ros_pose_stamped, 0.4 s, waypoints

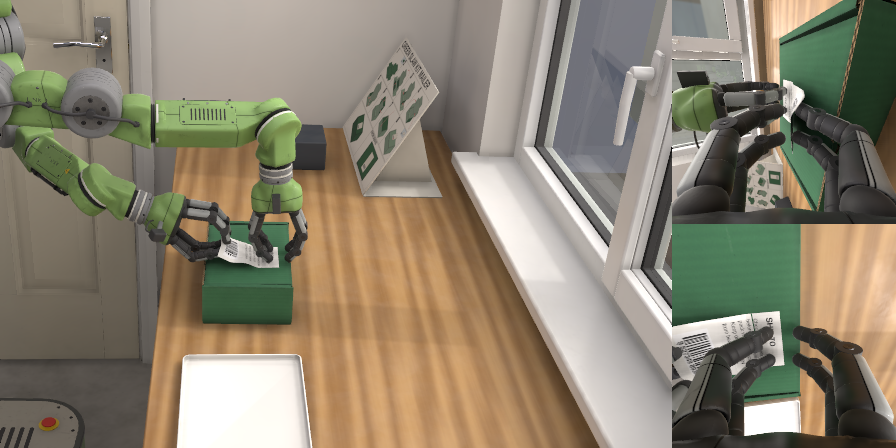R 664 -139 97, 8 0 -100, 100 -2 8, 21, tips 18 -19 147, 18 18 146, -18 18 147, -18 -19 147. L 564 -137 117, 93 -3 -36, -36 2 -93, 11, tips 19 19 144, 18 -8 142, -18 -5 141, -18 18 145. Base. Camera 606 -1648 954, 9 88 -47, 100 -7 7
right_pose: {position: {x: 0.6641, y: -0.1392, z: 0.0966}, orientation: {x: 0.715, y: 0.698, z: 0.026, w: 0.028}}
right_gripper: {position: 0.0208}
right_thumb: {thumb_x: 0.0185, thumb_y: -0.0189, thumb_z: 0.1469}
right_index: {index_x: 0.0184, index_y: 0.0179, index_z: 0.1464}
right_middle: {middle_x: -0.0184, middle_y: 0.0176, middle_z: 0.1465}
right_ring: {ring_x: -0.0184, ring_y: -0.0187, ring_z: 0.1468}
left_pose: {position: {x: 0.5637, y: -0.1371, z: 0.1172}, orientation: {x: -0.572, y: 0.592, z: -0.406, w: 0.396}}
left_gripper: {position: 0.0107}
left_thumb: {thumb_x: 0.0186, thumb_y: 0.0190, thumb_z: 0.1443}
left_index: {index_x: 0.0184, index_y: -0.0076, index_z: 0.1416}
left_middle: {middle_x: -0.0184, middle_y: -0.0051, middle_z: 0.1411}
left_ring: {ring_x: -0.0184, ring_y: 0.0178, ring_z: 0.1446}
base: {forward: 0.0000, left: 0.0000, turn_left: 0.000}

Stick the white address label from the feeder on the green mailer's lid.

right_pose: {position: {x: 0.6614, y: -0.1393, z: 0.0869}, orientation: {x: 0.715, y: 0.698, z: 0.026, w: 0.028}}
right_gripper: {position: 0.0226}
right_thumb: {thumb_x: 0.0185, thumb_y: -0.0205, thumb_z: 0.1479}
right_index: {index_x: 0.0184, index_y: 0.0177, index_z: 0.1459}
right_middle: {middle_x: -0.0184, middle_y: 0.0174, middle_z: 0.1460}
right_ring: {ring_x: -0.0184, ring_y: -0.0216, ring_z: 0.1486}
left_pose: {position: {x: 0.5607, y: -0.1374, z: 0.1195}, orientation: {x: -0.573, y: 0.592, z: -0.406, w: 0.396}}
left_gripper: {position: 0.0144}
left_thumb: {thumb_x: 0.0186, thumb_y: 0.0188, thumb_z: 0.1453}
left_index: {index_x: 0.0184, index_y: -0.0115, index_z: 0.1450}
left_middle: {middle_x: -0.0184, middle_y: -0.0090, middle_z: 0.1446}
left_ring: {ring_x: -0.0184, ring_y: 0.0164, ring_z: 0.1452}
base: {forward: -0.0001, left: 0.0000, turn_left: 0.000}
